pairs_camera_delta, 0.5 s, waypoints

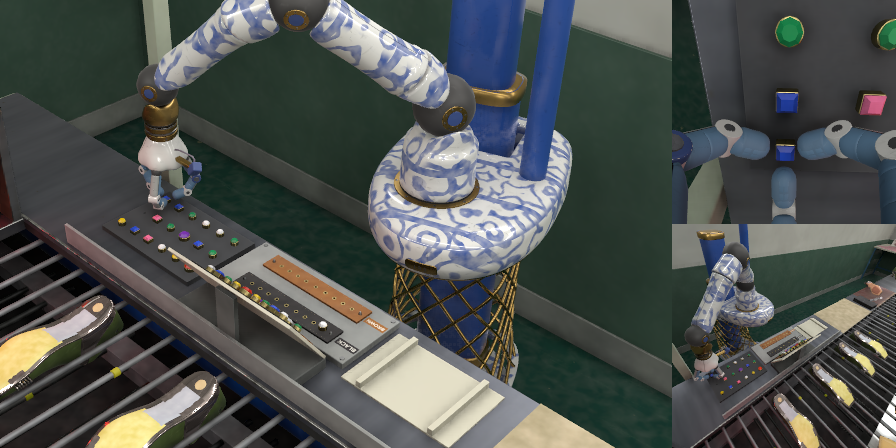R -326 -47 1908, -5 79 61, -95 16 -27, 23, tips 0 -20 133, 17 10 133, -16 9 132. Base. Camera 1068, 2 -82 -57

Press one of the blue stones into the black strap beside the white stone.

position x=-1 y=+1 z=+1 rotation rx=+0.0 ry=-0.1 rz=+0.1 grip=-9 thumb thumb_x=+0 thumb_y=+5 thumb_z=+0 index index_x=-4 index_y=-2 index_z=+0 middle middle_x=+4 middle_y=-2 middle_z=+0
